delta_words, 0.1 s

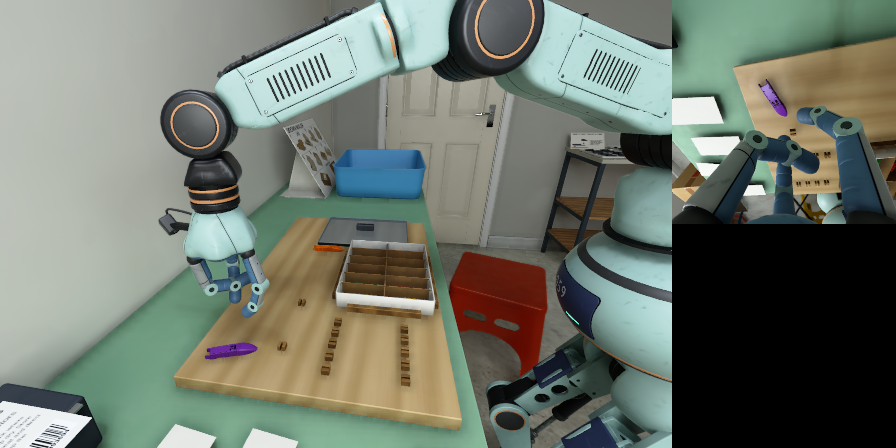R -156 283 379, 0 100 -3, 76 2 65, 35, tips 0 27 106, 22 13 147, -21 12 147. Base. Camera 1181, -1 39 92, 100 2 0

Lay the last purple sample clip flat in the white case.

R left 25 down 20 near 16 cw 15 tipleft 3 open 1t500500499i500500500m500500500 B500500500
